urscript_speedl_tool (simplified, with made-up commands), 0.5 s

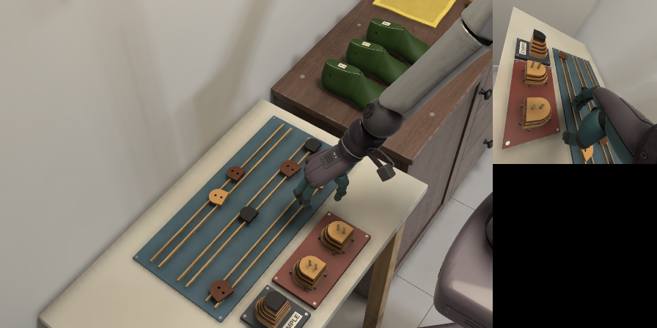R 92 1144 802, -3 100 -1, -97 -3 -25, 52, tips 15 13 125, 24 80 125, 7 80 126, -10 40 65, -22 40 58. Base. Camera 1211, -5 78 62, 100 6 0

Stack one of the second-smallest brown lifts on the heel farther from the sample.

speedl(in_tool([-0.152, 0.053, 0.011, 0.01, -0.01, 1.18]), a=5)
rq_move(118)
set_thumb([0.000, 0.000, 0.000])
set_index([0.000, 0.000, 0.000])
set_middle([0.000, 0.000, 0.000])
set_ring([0.000, 0.002, 0.001])
set_little([0.000, 0.000, 0.002])
set_base([0.000, 0.000, 0.000])
